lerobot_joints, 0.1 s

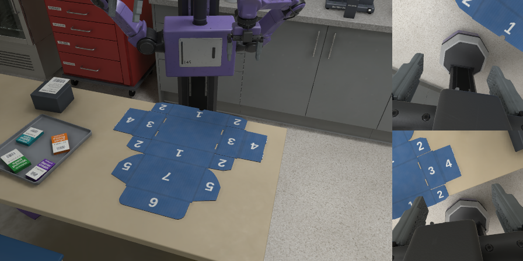R joints 170 38 59 79 11 -158 129, 402 -284 1232, 31 -19 -93, -51 -86 0, 94. L joints 151 27 61 81 7 -130 92, 452 142 1094, 0 0 -100, 0 -100 0, 94. Torso joints 561. Base. Camera 1607 -79 1716, -76 3 -64, 4 100 0
{"right_j1.pos": 169.8, "right_j2.pos": 38.0, "right_j3.pos": 59.2, "right_j4.pos": 78.6, "right_j5.pos": 11.1, "right_j6.pos": -157.9, "right_j7.pos": 129.1, "right_grip.pos": 100, "left_j1.pos": 151.0, "left_j2.pos": 27.4, "left_j3.pos": 60.7, "left_j4.pos": 81.4, "left_j5.pos": 7.2, "left_j6.pos": -129.6, "left_j7.pos": 92.5, "left_grip.pos": 100, "t1.pos": 561.4, "forward.pos": 0.0, "left.pos": 0.0, "turn_left.pos": 0.0}

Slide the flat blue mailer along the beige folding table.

{"right_j1.pos": 170.0, "right_j2.pos": 37.8, "right_j3.pos": 58.9, "right_j4.pos": 78.5, "right_j5.pos": 11.1, "right_j6.pos": -157.9, "right_j7.pos": 129.3, "right_grip.pos": 100, "left_j1.pos": 150.9, "left_j2.pos": 27.3, "left_j3.pos": 60.7, "left_j4.pos": 81.4, "left_j5.pos": 7.2, "left_j6.pos": -129.5, "left_j7.pos": 92.4, "left_grip.pos": 100, "t1.pos": 561.4, "forward.pos": 17.4, "left.pos": -0.9, "turn_left.pos": -6.1}
